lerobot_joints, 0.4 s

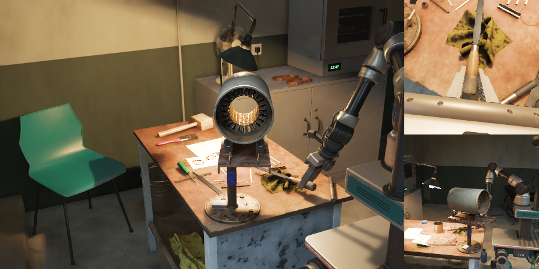R joints 34 61 33 132 -164 29 -53, 443 60 42, 40 23 -89, 30 -95 -10, 29. Torso joints 275. Camera -844 960 868, 87 -33 -37, -37 -93 -4
{"j1.pos": 34.0, "j2.pos": 61.4, "j3.pos": 33.0, "j4.pos": 132.4, "j5.pos": -164.4, "j6.pos": 29.2, "j7.pos": -52.8, "grip.pos": 22, "t1.pos": 275.1}

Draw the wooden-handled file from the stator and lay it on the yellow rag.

{"j1.pos": 35.4, "j2.pos": 65.7, "j3.pos": 33.3, "j4.pos": 130.9, "j5.pos": -164.8, "j6.pos": 31.3, "j7.pos": -55.6, "grip.pos": 0, "t1.pos": 274.3}
